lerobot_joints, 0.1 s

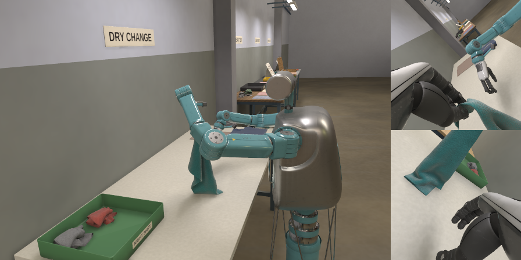R joints 73 51 -56 103 90 -68 -22, 519 -174 943, 2 5 -100, 40 91 5, 54, tips 15 12 124, 21 81 125, 4 81 125. L joints 105 39 -57 86 115 -76 -23, 525 104 1194, 7 -29 -95, -22 93 -30, 0, tips 15 -35 125, 21 -50 126, 2 -49 126. Torso joints 249. Base. Camera -5 1443 1539, 35 -90 -26, -93 -35 -5
{"right_j1.pos": 72.8, "right_j2.pos": 50.6, "right_j3.pos": -55.8, "right_j4.pos": 103.1, "right_j5.pos": 90.1, "right_j6.pos": -67.9, "right_j7.pos": -21.8, "right_grip.pos": 56, "right_thumb_x.pos": 15.5, "right_thumb_y.pos": 12.1, "right_thumb_z.pos": 124.1, "right_index_x.pos": 20.9, "right_index_y.pos": 81.2, "right_index_z.pos": 125.3, "right_middle_x.pos": 3.7, "right_middle_y.pos": 80.8, "right_middle_z.pos": 125.5, "left_j1.pos": 105.0, "left_j2.pos": 38.7, "left_j3.pos": -56.8, "left_j4.pos": 85.5, "left_j5.pos": 114.5, "left_j6.pos": -76.3, "left_j7.pos": -22.9, "left_grip.pos": 0, "left_thumb_x.pos": 14.6, "left_thumb_y.pos": -34.6, "left_thumb_z.pos": 124.8, "left_index_x.pos": 20.9, "left_index_y.pos": -50.0, "left_index_z.pos": 125.5, "left_middle_x.pos": 1.7, "left_middle_y.pos": -49.1, "left_middle_z.pos": 125.8, "t1.pos": 248.5, "forward.pos": 0.0, "left.pos": 0.0, "turn_left.pos": 0.0}

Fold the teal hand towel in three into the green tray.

{"right_j1.pos": 73.4, "right_j2.pos": 49.1, "right_j3.pos": -56.8, "right_j4.pos": 102.7, "right_j5.pos": 89.5, "right_j6.pos": -67.4, "right_j7.pos": -21.9, "right_grip.pos": 56, "right_thumb_x.pos": 15.5, "right_thumb_y.pos": 12.0, "right_thumb_z.pos": 124.1, "right_index_x.pos": 20.9, "right_index_y.pos": 81.4, "right_index_z.pos": 125.3, "right_middle_x.pos": 3.8, "right_middle_y.pos": 81.0, "right_middle_z.pos": 125.5, "left_j1.pos": 103.0, "left_j2.pos": 41.6, "left_j3.pos": -56.8, "left_j4.pos": 86.9, "left_j5.pos": 114.5, "left_j6.pos": -77.6, "left_j7.pos": -24.7, "left_grip.pos": 0, "left_thumb_x.pos": 19.1, "left_thumb_y.pos": -66.9, "left_thumb_z.pos": 110.9, "left_index_x.pos": 18.8, "left_index_y.pos": -28.1, "left_index_z.pos": 114.6, "left_middle_x.pos": 4.9, "left_middle_y.pos": -39.7, "left_middle_z.pos": 119.8, "t1.pos": 248.3, "forward.pos": 0.0, "left.pos": 0.0, "turn_left.pos": 0.0}
